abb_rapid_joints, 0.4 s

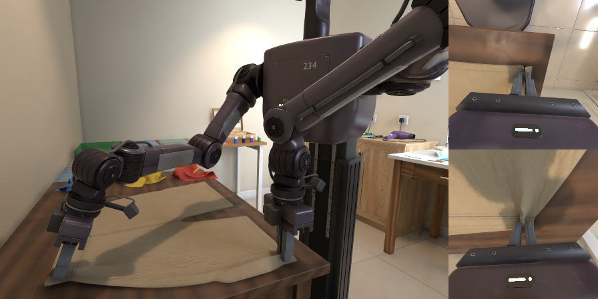R joints 39 4 -20 61 -11 -79 48, 692 -158 140, 35 -13 -93, 35 94 0, 8. L joints 101 26 -127 124 -58 -9 -18, 327 101 137, 1 0 -100, 35 94 0, 6. Torso joints 671. Base. Camera 760 374 451, -67 -72 -17, -73 68 0
T_ROB_R: MoveAbsJ [38.8,3.5,-19.7,61.3,-11.3,-79.1,47.8], vmax, fine, tool0;
T_ROB_R: g_MoveTo 7.9;
T_ROB_L: MoveAbsJ [100.8,26.0,-126.7,123.7,-57.7,-9.2,-18.4], vmax, fine, tool0;
T_ROB_L: g_MoveTo 5.6;
Set_torso [671.2];
Set_base [0.0,0.0,0.0];

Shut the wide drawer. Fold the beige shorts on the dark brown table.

T_ROB_R: MoveAbsJ [38.7,3.6,-19.6,61.4,-11.4,-79.2,47.8], vmax, fine, tool0;
T_ROB_R: g_MoveTo 6.5;
T_ROB_L: MoveAbsJ [100.8,26.0,-126.6,123.5,-57.9,-8.6,-18.5], vmax, fine, tool0;
T_ROB_L: g_MoveTo 6.3;
Set_base [-0.1,0.1,0.0];
